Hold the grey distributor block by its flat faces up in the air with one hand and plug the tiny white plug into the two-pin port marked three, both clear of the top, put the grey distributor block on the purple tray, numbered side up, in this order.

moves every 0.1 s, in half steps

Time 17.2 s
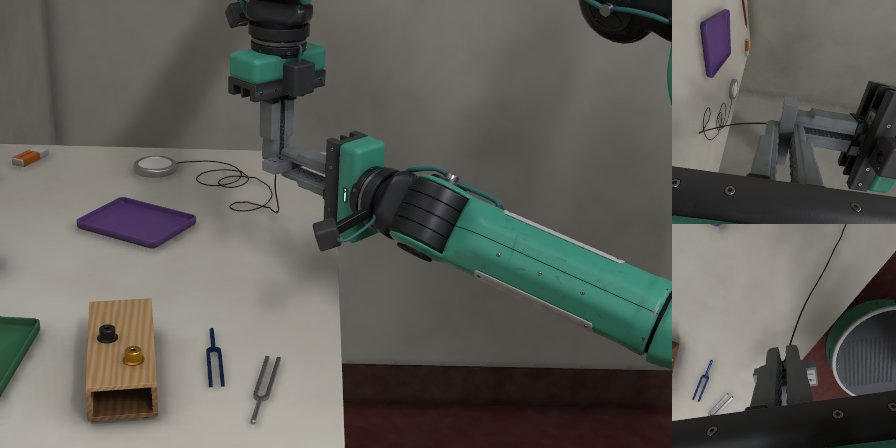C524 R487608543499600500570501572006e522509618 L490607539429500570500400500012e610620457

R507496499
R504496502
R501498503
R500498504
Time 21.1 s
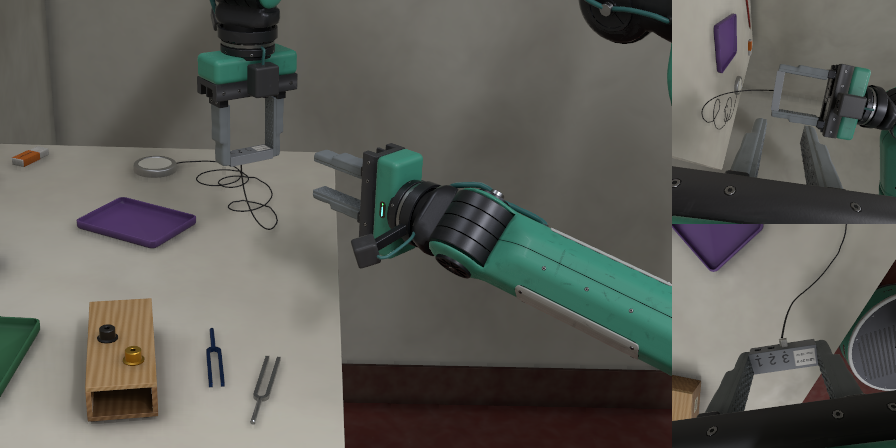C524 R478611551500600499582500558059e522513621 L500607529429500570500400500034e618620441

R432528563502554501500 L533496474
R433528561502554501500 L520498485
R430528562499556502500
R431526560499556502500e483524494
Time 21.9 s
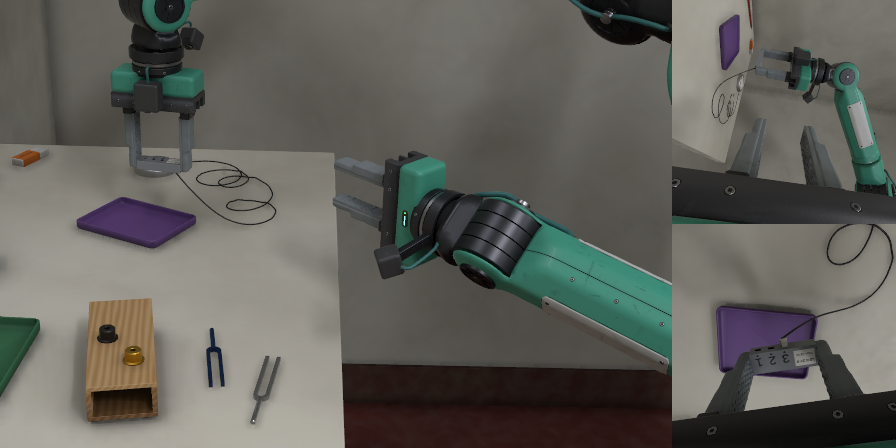C524 R447625576501600500598499479059e515524620 L505607524429500570500400500034e622621437

R466538501501522503500e469530467
R477536482501512503500
R485536471
R490532471
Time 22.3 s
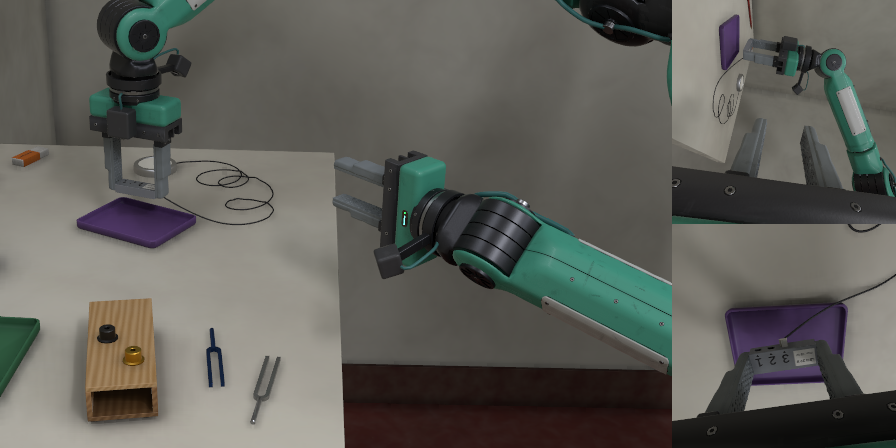C524 R440633576500600500594500465059e509529612 L505607524429500570500400500034e622621437

R494524475
R498512486
R503504495
R503498499
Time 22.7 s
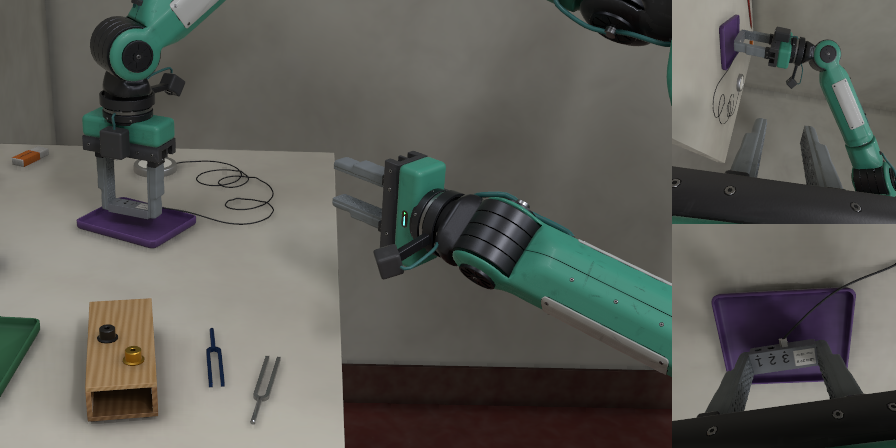C524 R438639571500600500594500465059e507531609 L505607524429500570500400500034e622621437

hold
hold
R504498500
R504502500
R504506500
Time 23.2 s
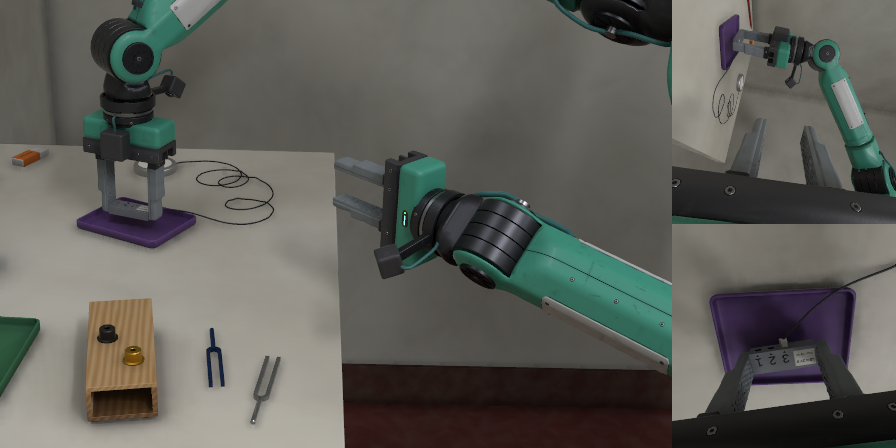C524 R438640571500600500594500465059e507531608 L505607524429500570500400500034e622621437

R502506501
R502506501
R503506499
R504506500
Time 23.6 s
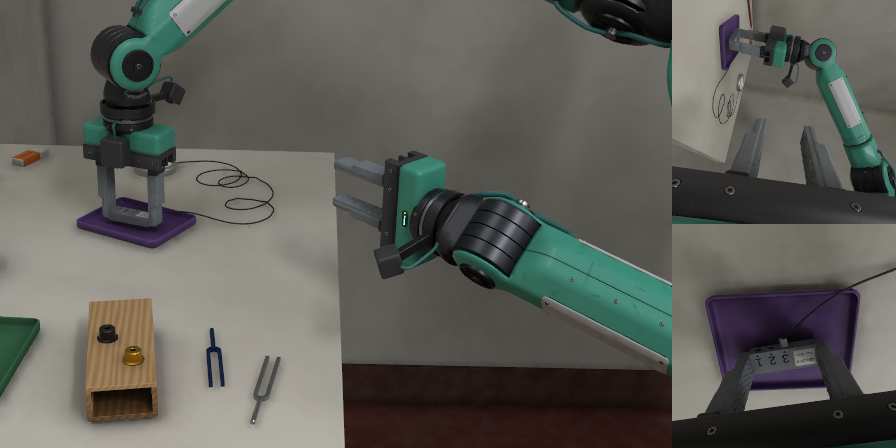C524 R438642571500600500594500465059e506532608 L505607524429500570500400500034e622621437

R504506500
R504506502
R502506501
R503504499
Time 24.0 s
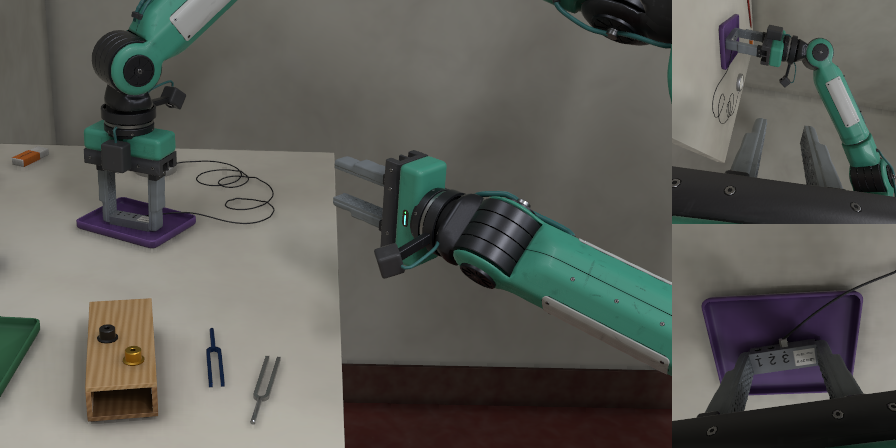C524 R438643571500600500594500465059e506533607 L506607524429500570500400500034e622621437

R504496502
hold
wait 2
R503496499
hold
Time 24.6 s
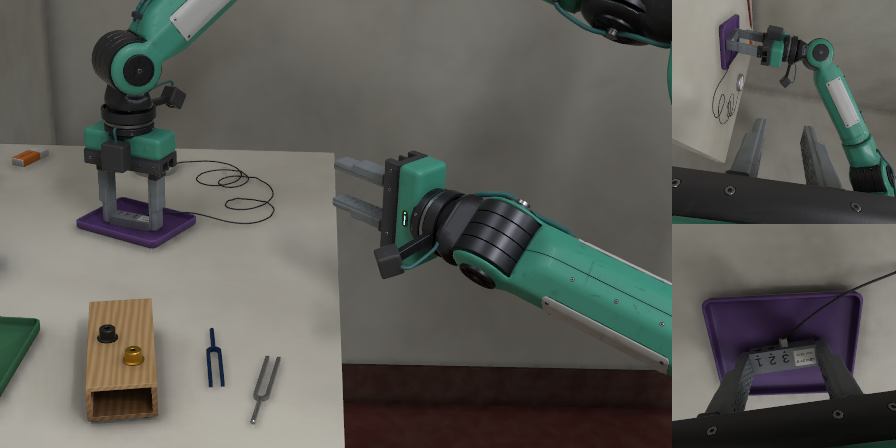C524 R438643571500600500594500465059e506533607 L505607524429500570500400500034e622621437

R503496499500500500510
hold
hold
hold
R502490501
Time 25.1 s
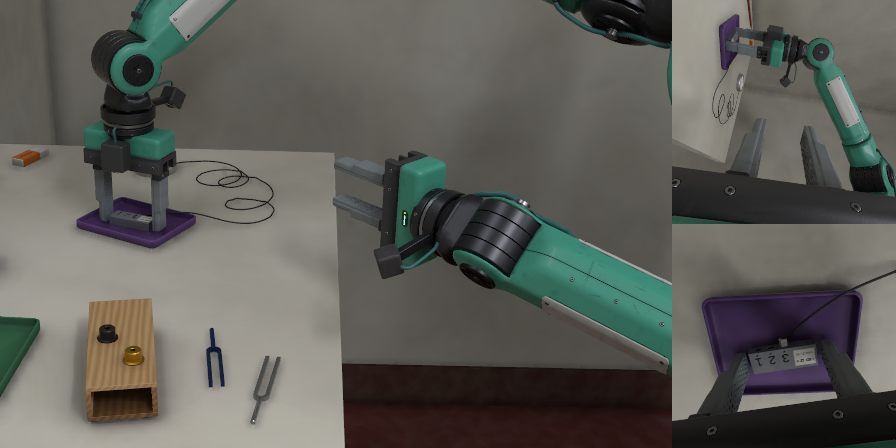C524 R438643571500600500594500465069e506533607 L505607524429500570500400500034e622621437

R502476501
R504456500
R504436500
R504426500
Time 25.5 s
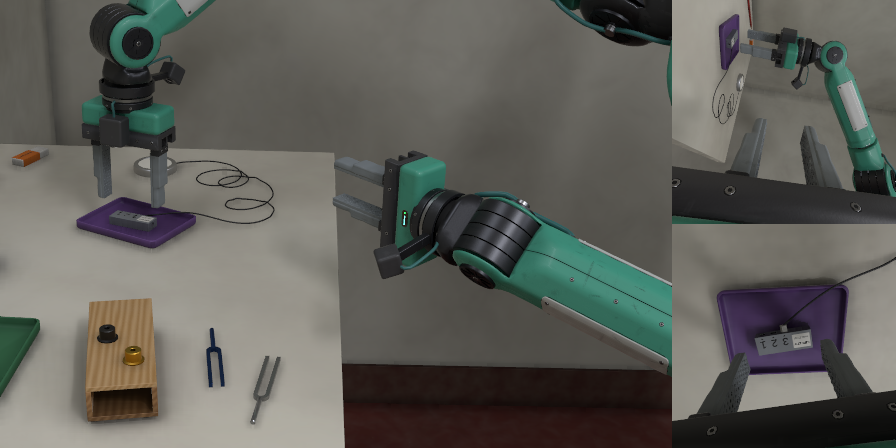C524 R438633571500600500594500465069e508529610 L505607524429500570500400500034e622621437

R504426502
R504438502
R504456500
R503474499
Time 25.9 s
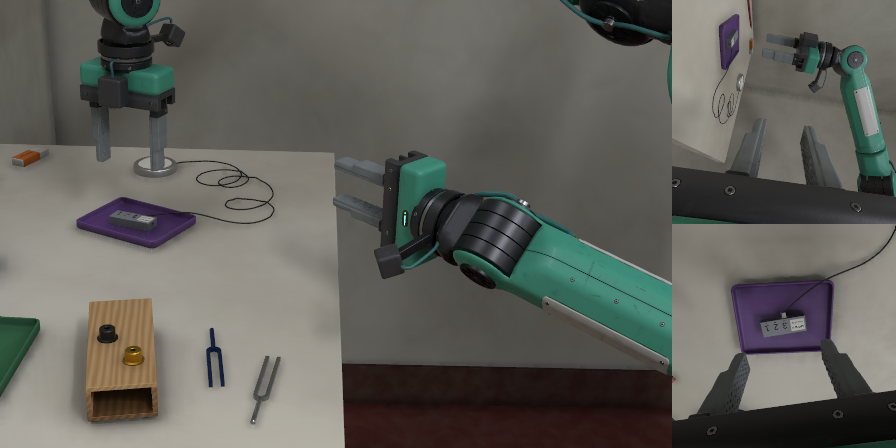C524 R438622571500600500594500465069e511524613 L505607524429500570500400500034e622621437

hold
hold
R504496500
hold
hold
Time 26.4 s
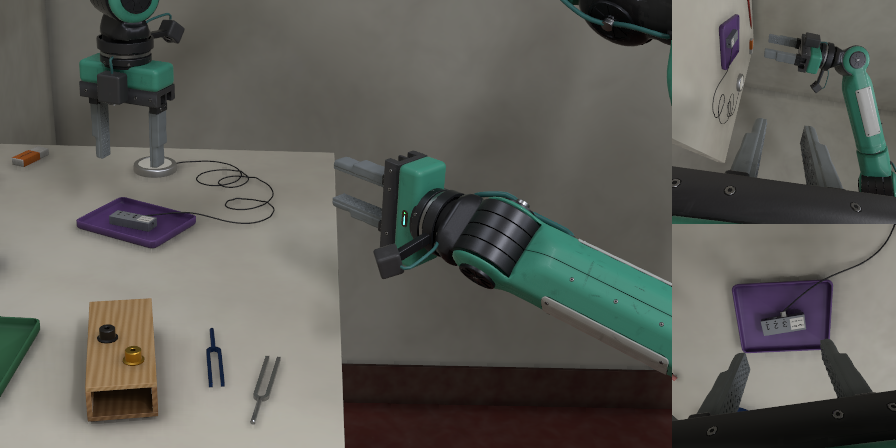C524 R438621571500600500594500465069e512524613 L505607524429500570500400500034e622621437

R502498501
hold
hold
hold
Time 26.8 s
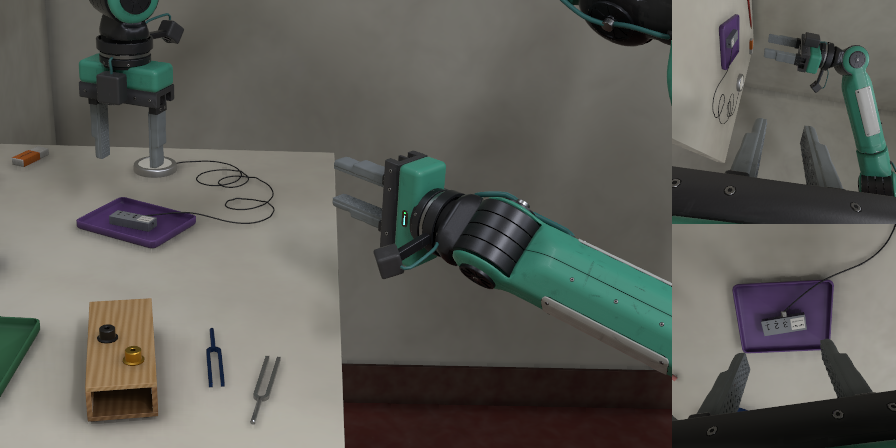C524 R438621571500600500594500465069e512524613 L505607524429500570500400500034e622621437

hold
hold
hold
hold
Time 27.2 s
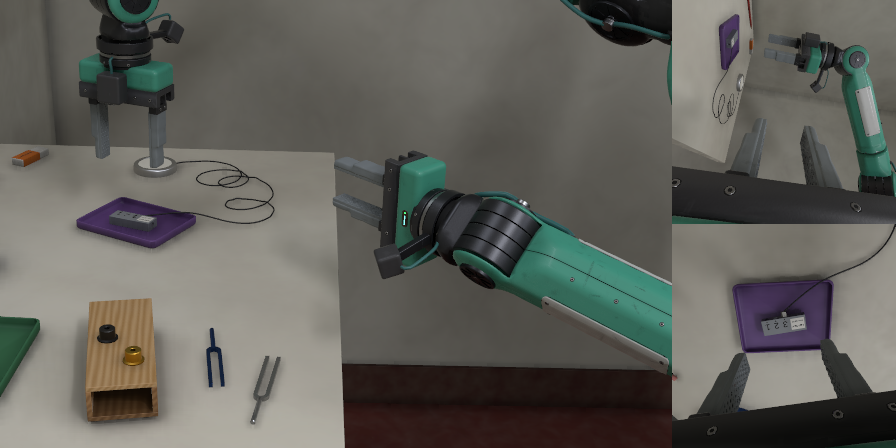C524 R438621571500600500594500465069e512524613 L505607524429500570500400500034e622621437

hold
hold
hold
hold
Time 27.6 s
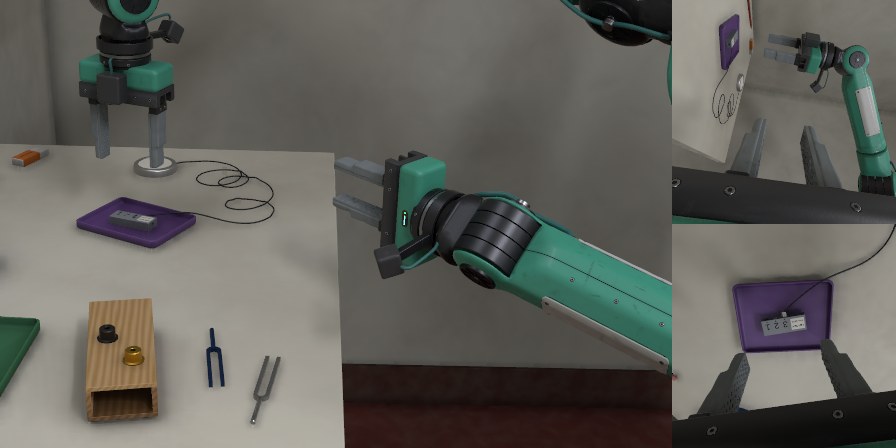C524 R438621571500600500594500465069e512524613 L505607524429500570500400500034e622621437

done
